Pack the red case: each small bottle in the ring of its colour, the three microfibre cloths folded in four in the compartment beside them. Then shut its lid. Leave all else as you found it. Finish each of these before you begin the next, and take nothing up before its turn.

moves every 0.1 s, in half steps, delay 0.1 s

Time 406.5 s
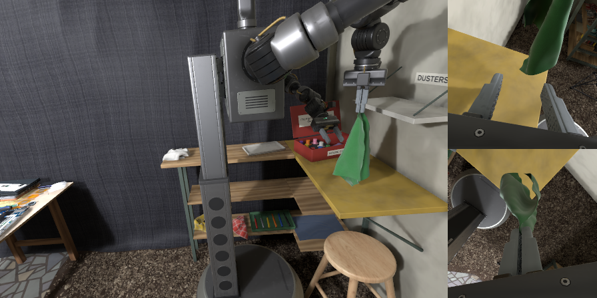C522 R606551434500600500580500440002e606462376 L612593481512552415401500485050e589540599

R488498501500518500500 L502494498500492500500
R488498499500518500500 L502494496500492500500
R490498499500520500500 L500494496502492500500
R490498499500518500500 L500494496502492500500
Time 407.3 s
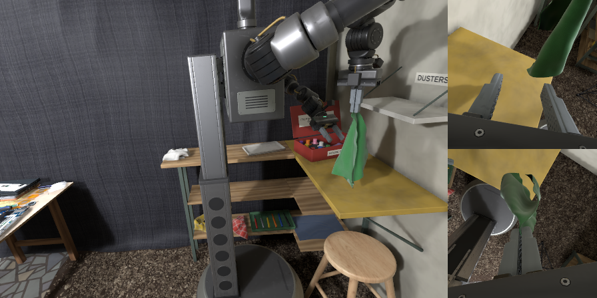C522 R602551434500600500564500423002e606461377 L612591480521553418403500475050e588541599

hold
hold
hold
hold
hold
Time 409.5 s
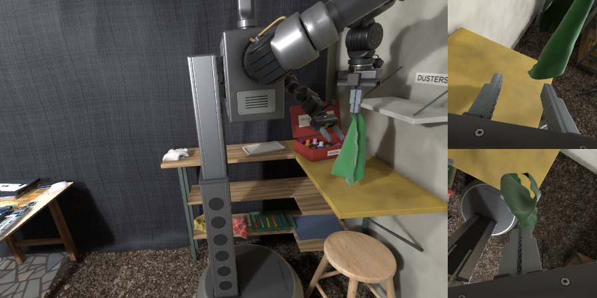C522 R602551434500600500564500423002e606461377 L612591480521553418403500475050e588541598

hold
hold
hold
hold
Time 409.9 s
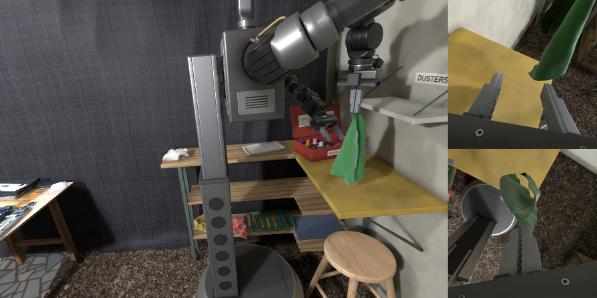C522 R602551434500600500564500423002e606461377 L612591480521553418403500475050e588541598

hold
hold
hold
hold
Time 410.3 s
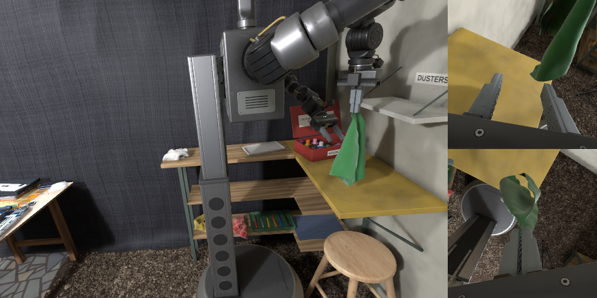C522 R602551434500600500564500423002e606461377 L612591480521553418403500475050e588541598

hold
hold
hold
hold
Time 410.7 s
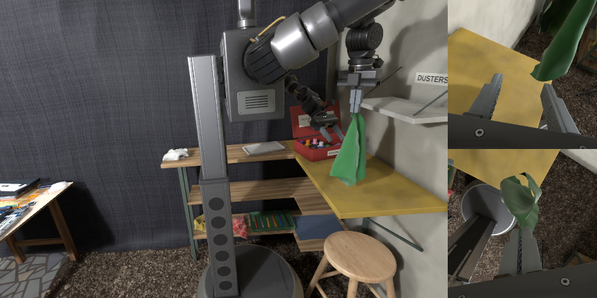C522 R602551434500600500564500423002e606461377 L612591480521553418403500475050e588541598

hold
hold
hold
hold
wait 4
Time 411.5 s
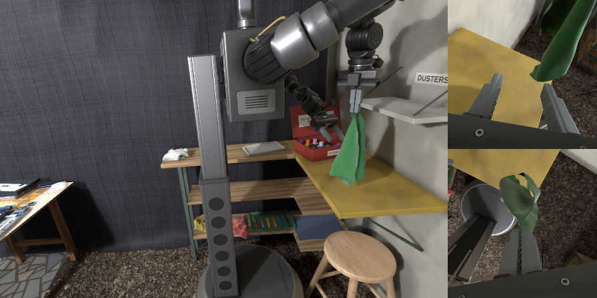C522 R602551434500600500564500423002e606461377 L612591480521553418403500475050e588541598

hold
hold
hold
hold
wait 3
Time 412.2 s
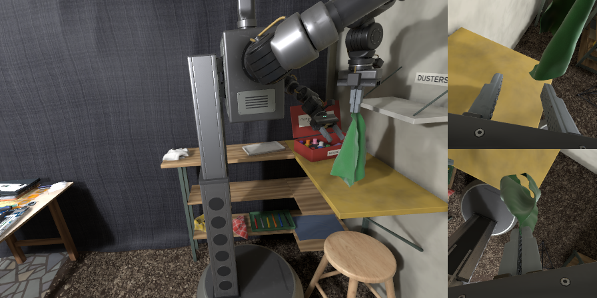C522 R602551434500600500564500423002e606461377 L612591480521553418403500475050e588541598

hold
hold
hold
hold
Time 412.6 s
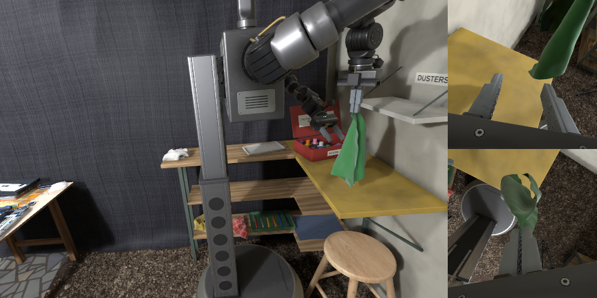C522 R602551434500600500564500423002e606461377 L612591480521553418403500475050e588541598

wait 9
L501500494500504500500
L504500486498506500497e514496488
L507500475496512500500e521496480
L508498469496514500500e523498475
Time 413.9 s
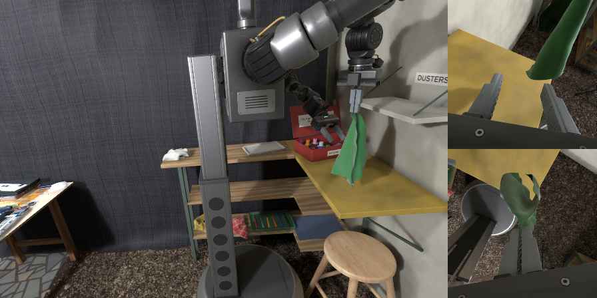C522 R602551434500600500564500423002e606461377 L613591478519552417402500478050e590541597

L508498467496516500500e524500471
L508498467494516499497e524500471
L506498466494518499500
L508498467496518500500
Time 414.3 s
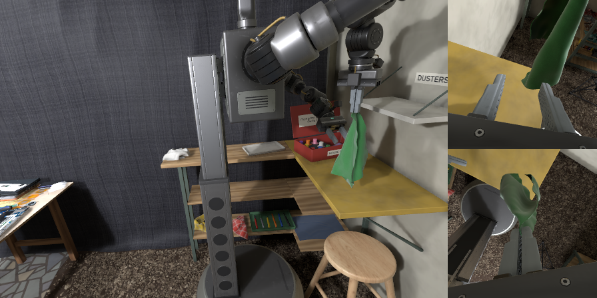C522 R602551434500600500564500423002e606461377 L615591471509549413401500489044e594541592

L508498467496516500500
L508498467494516501496
L508500467494516501500
L508498467496516500500
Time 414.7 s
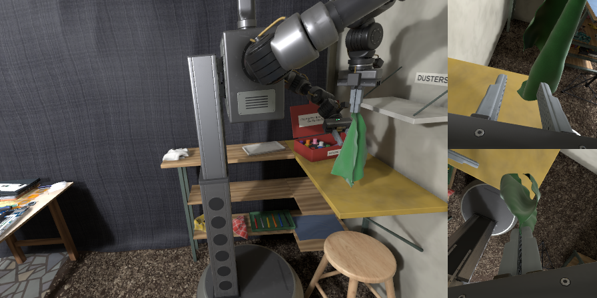C522 R602551434500600500564500423002e606461377 L616591465499546411400499501040e599541585

L506498466496516500500
L508498469496516500497
L508498469494516499500
L508498469496516500500
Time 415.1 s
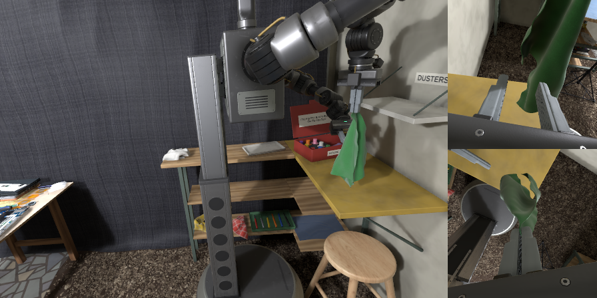C522 R602551434500600500564500423002e606461377 L618590458488543410401500513037e603541577

L507500475496514500500
L506500481498510500500
L501500490
hold
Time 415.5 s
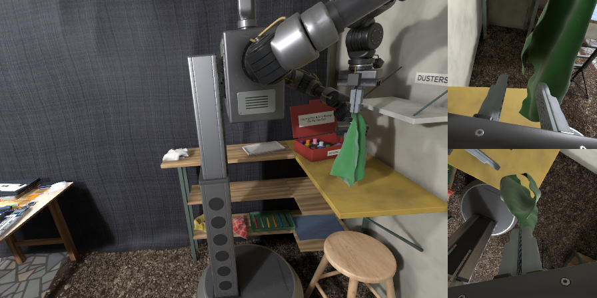C522 R602551434500600500564500423002e606461377 L619590453481541411402500521037e607540570

hold
hold
hold
L498502496498498502500
L497506490498496502500
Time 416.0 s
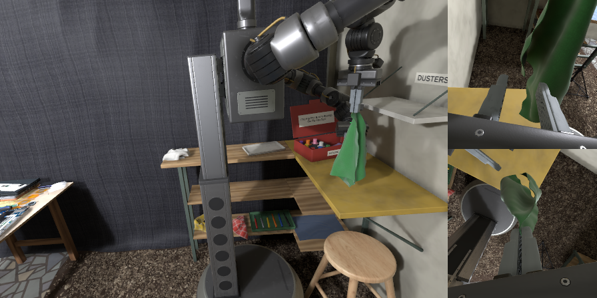C522 R602551434500600500564500423002e606461377 L619590453481541411402500521037e607540570

L494510481496492500500
L493510477496488500500
L491512475496486502500
L493510475496488502500
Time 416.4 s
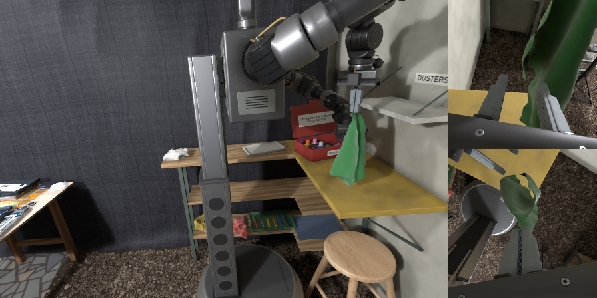C522 R602551434500600500564500423002e606461377 L618592450485539409401500516037e605544569

L493510475496490500500
L495510477496492500500e493518487
L494510479498494500500e498512486
L496508479
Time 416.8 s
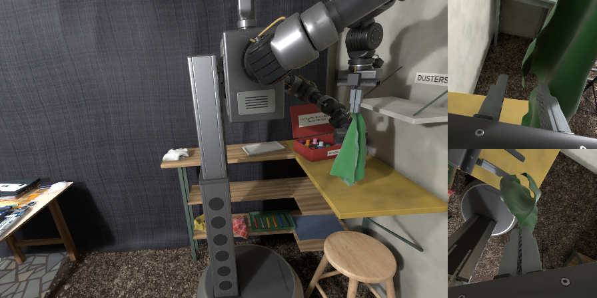C522 R602551434500600500564500423002e606461377 L617594445492536407400500509037e603550567

L498508480
L498506482
L498504486
L499504490
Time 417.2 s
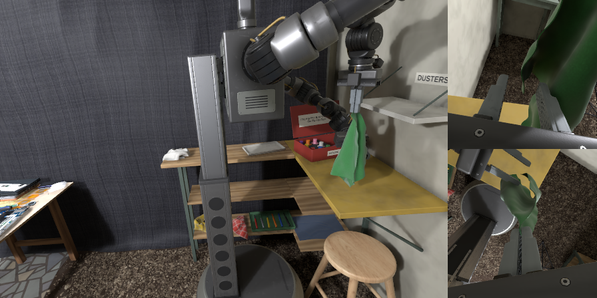C522 R602551434500600500564500423002e606461377 L617596441493536407400500508037e604551563

L499502494
hold
hold
L500500500
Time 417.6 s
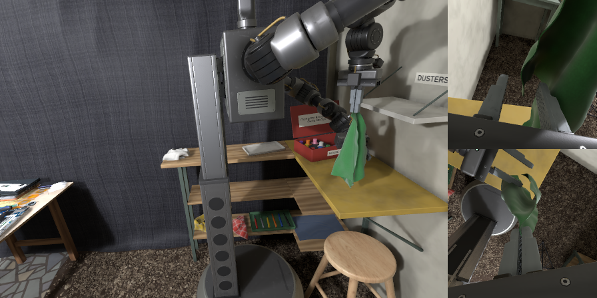C522 R602551434500600500564500423002e606461377 L616596439493536407400500508037e604552562

hold
hold
hold
hold
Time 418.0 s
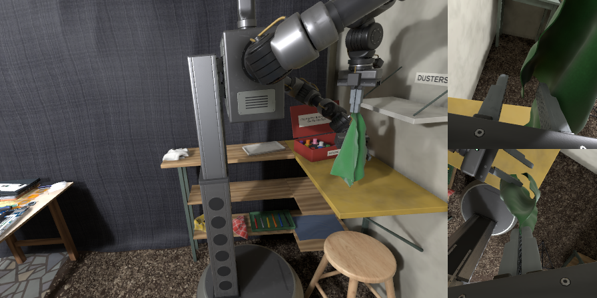C522 R602551434500600500564500423002e606461377 L616596439493536407400500508037e604552562

L500500500500500500487
hold
hold
hold
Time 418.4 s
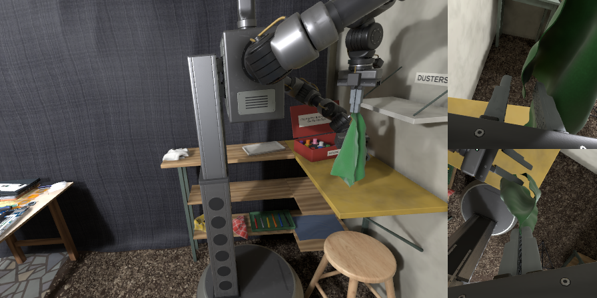C522 R602551434500600500564500423002e606461377 L617597439493536407400500508024e604552562

L500500500500500500488
hold
L500500500500500500488
hold
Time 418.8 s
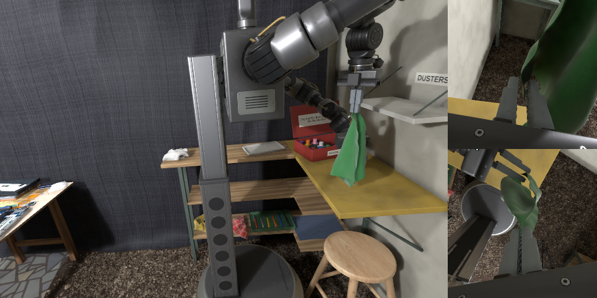C522 R602551434500600500564500423002e606461377 L617597439493536407400500508005e604552561

hold
hold
hold
hold
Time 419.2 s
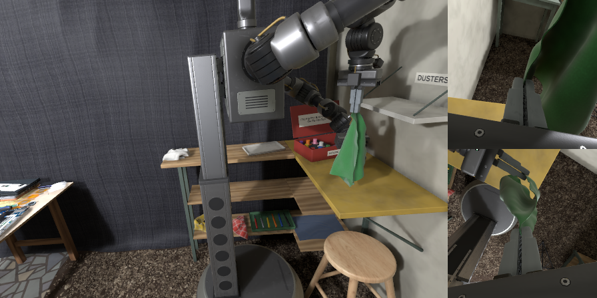C522 R602551434500600500564500423002e606461377 L617597439493536407400500508002e604552561

hold
hold
hold
hold
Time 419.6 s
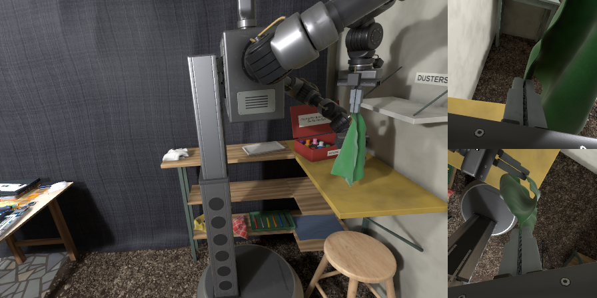C522 R602551434500600500564500423002e606461377 L617597439493536407400500508002e604552561

hold
hold
hold
hold
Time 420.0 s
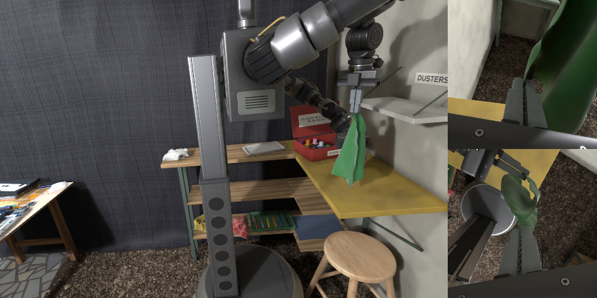C522 R602551434500600500564500423002e606461377 L617597439493536407400500508002e604552561

hold
hold
hold
hold
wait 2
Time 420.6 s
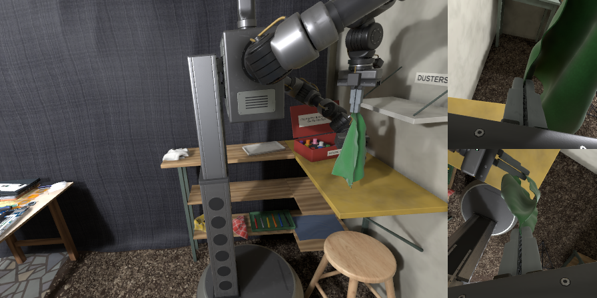C522 R602551434500600500564500423002e606461377 L617597439493536407400500508002e604552561

hold
hold
hold
hold
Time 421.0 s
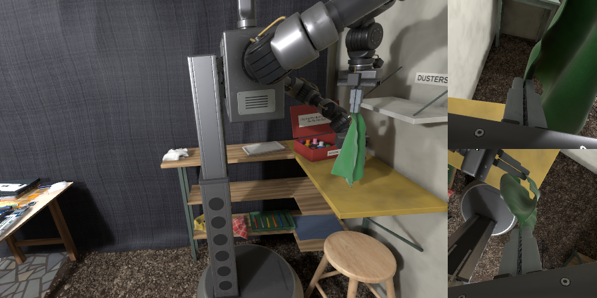C522 R602551434500600500564500423002e606461377 L617597439493536407400500508002e604552561

hold
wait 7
R500496498500498500500 L500496504504500498500
R498492496500494498500 L499492508508498499500
R499490494500492498500 L499488512512498497500
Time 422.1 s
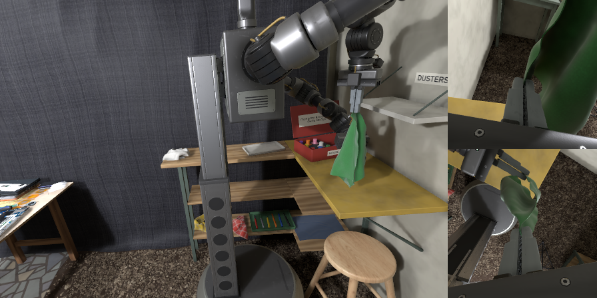C522 R602551434500600500564500423002e606461376 L617596439493537407400500508002e604551562

R499490492498490498500 L498486514512498497500
R501490490498490498500 L500486514514498498500
R501490490498488498500 L500486516516498498500
R501490490498488498500 L500484518518498498500
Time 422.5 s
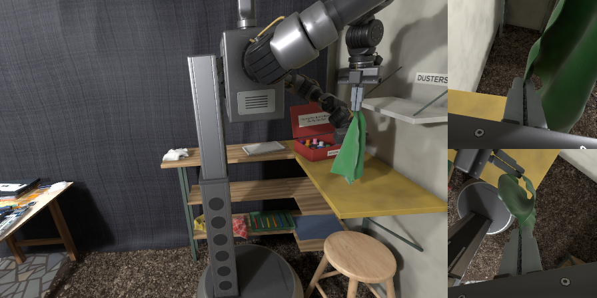C522 R602549433501600500569499428002e604459375 L616594442495545411400501506002e606546563

R499490488498486498500 L500484518519498496500
R502492486498486498500 L500482520519498496500
R502492486498486498500e488488486 L499482522519498496500
R504494484498486498500e485486488 L499480524521498496500
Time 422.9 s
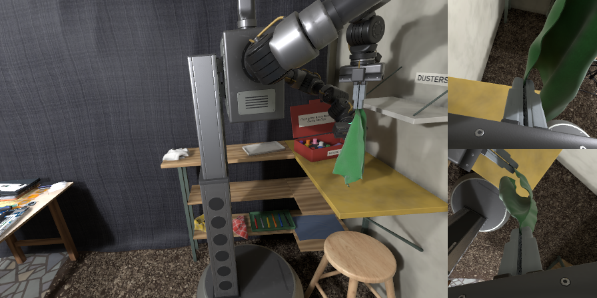C522 R602547430503600499575497434002e603458373 L616591446498556417400503505002e610539564

R504496482498484498500e483484488 L499480524523498497500
R504498482498484496500e486486486 L499478526523496497500
R506500481498484496500e486488486 L501478526523496497500
R506504481498484496500e490496485 L501476528523496497500
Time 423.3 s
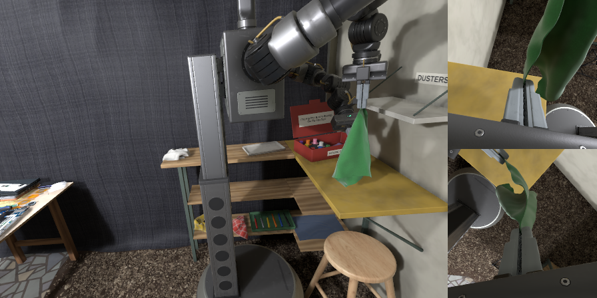C522 R603546427505600498582495443002e600455371 L616586451501567426400505503002e613528563

R508506481498484498500e494504485 L501476528525498495500
R510510483498484498500 L501476526525498495500
R512514481498482498500 L501478524525498497500
R514516482498482496500 L501478526523496497500e510434471
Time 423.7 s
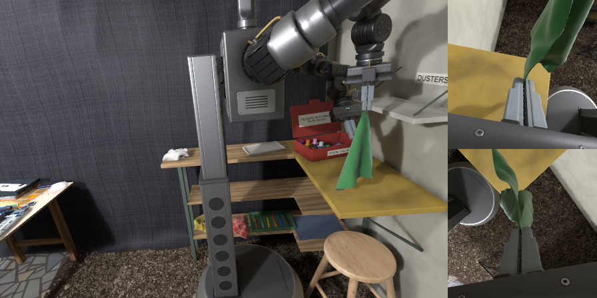C522 R605547423507600498588493453002e598456367 L616582456504578438400507502002e616516560

R516518484498484496500 L501478524523496497500
R516522486498484496500 L503476525525496495500
R518524488498482496500 L503480523525498497500
R518526488498482496500 L506480521523498497500
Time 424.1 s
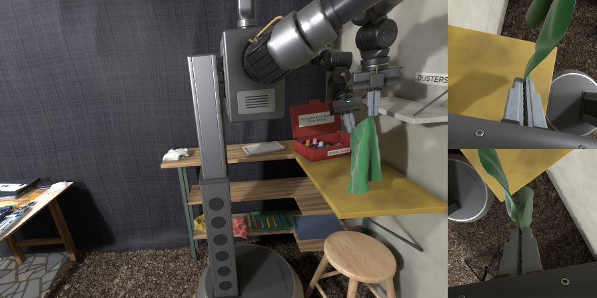C522 R608551420510600498593490464002e599460365 L617577462508587452400509501002e618503555

R519526490498484496500 L506482517523496497500
R521528492498486498500 L506484515523496495500
R521528494498484498500 L507486513523498495500
R521528494498484496500 L509488511521498496500
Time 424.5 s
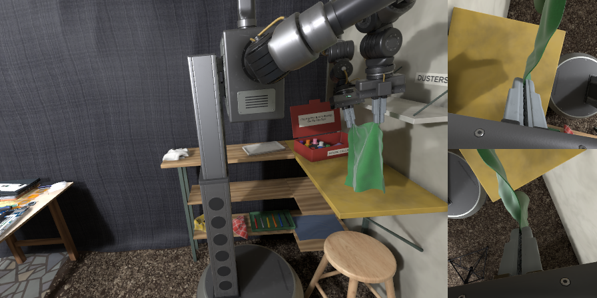C522 R612557418512599498596488475002e602465363 L618573465511594466401512500002e619493547

R523526497498486496500 L511488511521496496500
R522524499498486496500 L511492511519496496500
R522524499498486498500 L513492510519498496500
R522524499498488498500 L513494508518498498500e491466459
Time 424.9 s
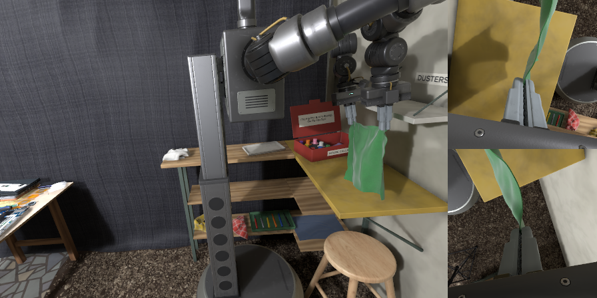C522 R616562417514599499598486485002e604470363 L620571468514597480401514500002e618486539

R520522498500488498500 L513494506517498496500e489462458
R520520500500488496500 L511494505515498496500e488466462
R518518500498490496500 L511494505514498498500e488470464
R518516500498492498500 L511496505514498498500
